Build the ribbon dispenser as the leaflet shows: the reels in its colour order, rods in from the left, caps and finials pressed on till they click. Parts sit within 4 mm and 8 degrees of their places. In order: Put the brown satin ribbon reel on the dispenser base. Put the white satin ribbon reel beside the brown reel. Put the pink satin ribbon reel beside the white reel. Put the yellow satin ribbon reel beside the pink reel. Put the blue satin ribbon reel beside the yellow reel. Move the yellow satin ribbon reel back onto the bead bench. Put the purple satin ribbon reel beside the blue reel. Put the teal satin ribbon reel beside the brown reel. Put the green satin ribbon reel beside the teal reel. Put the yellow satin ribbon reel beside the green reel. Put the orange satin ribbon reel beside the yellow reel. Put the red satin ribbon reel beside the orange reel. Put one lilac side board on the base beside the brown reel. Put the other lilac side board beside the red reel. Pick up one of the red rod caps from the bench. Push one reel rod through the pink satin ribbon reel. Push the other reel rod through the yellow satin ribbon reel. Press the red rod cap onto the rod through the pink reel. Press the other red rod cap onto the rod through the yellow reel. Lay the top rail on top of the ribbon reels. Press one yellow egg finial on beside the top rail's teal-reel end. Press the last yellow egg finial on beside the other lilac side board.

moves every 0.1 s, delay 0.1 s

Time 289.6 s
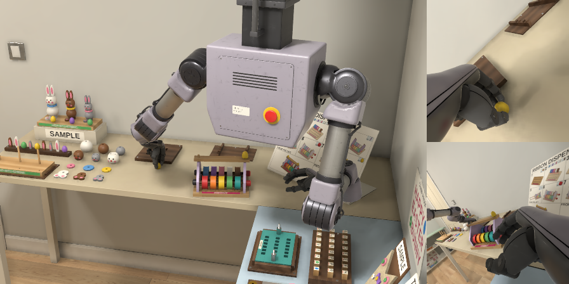C524 R567726674409540508499480598036t515521624i523573626m505572625r489540566l473538559e577695576 L440757776500600500463500407018t515471625i522438626m505438626r489460566l473462559e447675683

Lt502473490i499511495m500511494r500500497l500500497
L500498500t504468487i499513494m500513494
L501489499t503475491i499511496m500510496r500500497
L505479495500499500500t503476491i499513496m500512495r500500497l500500498
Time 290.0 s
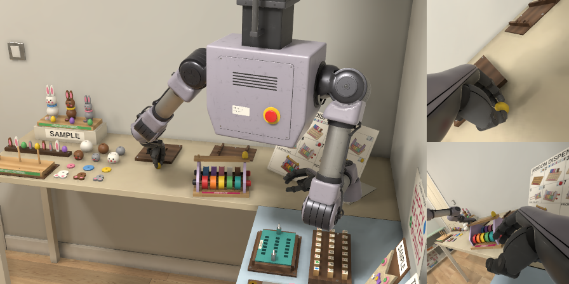C524 R567726674409540508499480598036t515521624i523573626m505572625r489540566l473538559e577695576 L440755776500600500463500407013t515467624i522439625m505439625r489460563l473462557e445674682

L515473485500496500500i499514495m500513494l500500498
L527472476500494500500t504474489i499516494m500515493r500500497l500500498
L535473469500493500500t505470487i499517493m500516492r500499497l500500498
L536474468500492499500t505469486i499517493l500499498
